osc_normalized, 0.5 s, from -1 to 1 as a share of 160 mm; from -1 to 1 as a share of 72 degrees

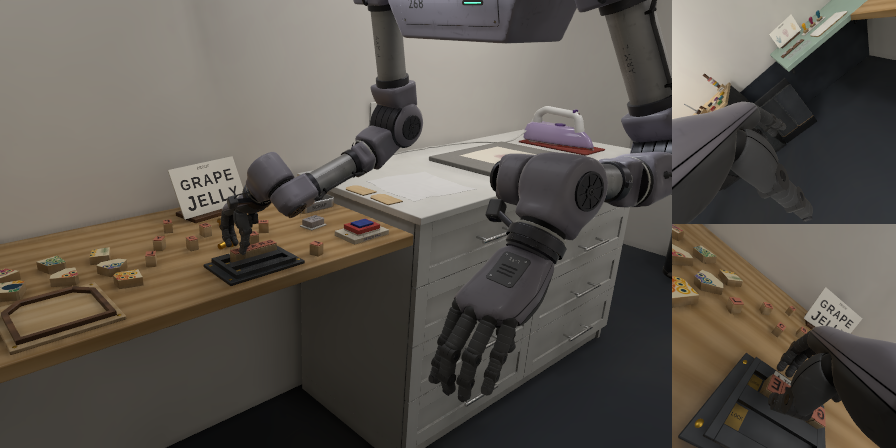R 269 -400 52, 1 -8 -100, 3 -100 8, 32, tips 15 23 124, 23 70 125, 5 70 125, -12 42 57, -27 38 52. L 346 327 166, 0 0 -100, -100 0 0, 96, tips 15 12 123, 26 -105 124, 5 -106 125, -16 -106 122, -40 -102 103. Base. Camera 829 673 544, -58 -74 -35, -79 61 1

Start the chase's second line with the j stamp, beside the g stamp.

[0.084, -0.556, 0.100, 0.020, 0.003, -0.078, 0.26, 0.000, 0.000, 0.000, -0.003, 0.006, 0.000, 0.000, 0.000, 0.000, 0.002, -0.006, 0.029, 0.002, 0.000, 0.026, 0.000, 0.000, 0.000, 0.000, 0.000, 0.000, -1.00, 0.000, 0.000, 0.000, 0.000, 0.000, 0.000, 0.000, 0.000, 0.000, 0.000, 0.000, 0.000, 0.000, 0.000, 0.000, 0.000, 0.000, 0.000]
